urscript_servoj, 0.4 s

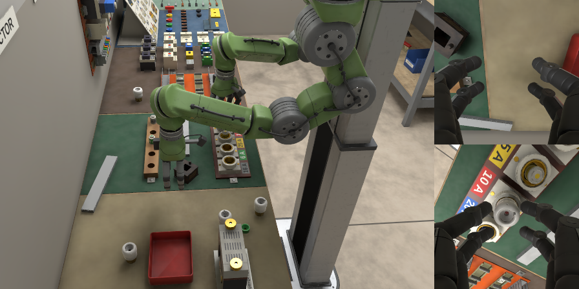R joints -22 -63 64 105 50 -135 34, 260 -127 91, 0 0 -100, 78 62 0, 33, tips 19 -25 146, 18 25 147, -18 25 146, -18 -25 147. L joints 0 -33 76 66 125 141 35, 431 197 113, 0 0 -100, 0 100 0, 61, tips 19 38 147, 18 -38 147, -18 -38 146, -18 38 147. Torso joints 808. Base. Camera 392 1032 927, -7 -76 -64, -100 8 2
servoj([-0.3756, -1.0992, 1.1189, 1.8379, 0.8795, -2.3579, 0.5861]) # right
rq_move(188) # right
set_thumb([0.019, -0.025, 0.146]) # right
set_index([0.018, 0.025, 0.147]) # right
set_middle([-0.018, 0.025, 0.146]) # right
set_ring([-0.018, -0.025, 0.147]) # right
servoj([-0.0038, -0.5768, 1.3341, 1.1559, 2.1815, 2.4637, 0.6159]) # left
rq_move(133) # left
set_thumb([0.019, 0.038, 0.147]) # left
set_index([0.018, -0.038, 0.147]) # left
set_middle([-0.018, -0.038, 0.146]) # left
set_ring([-0.018, 0.038, 0.147]) # left
set_torso([0.808])
set_base([0.000, 0.000, 0.0000])

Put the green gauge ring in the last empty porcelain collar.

servoj([-0.1778, -0.9195, 1.2424, 1.6280, 1.0137, -2.5443, 0.3332]) # right
rq_move(135) # right
set_thumb([0.019, -0.037, 0.146]) # right
set_index([0.018, 0.037, 0.147]) # right
set_middle([-0.018, 0.037, 0.146]) # right
set_ring([-0.018, -0.037, 0.147]) # right
servoj([0.0002, -0.5744, 1.3338, 1.1539, 2.1846, 2.4641, 0.6127]) # left
rq_move(132) # left
set_middle([-0.018, -0.038, 0.147]) # left
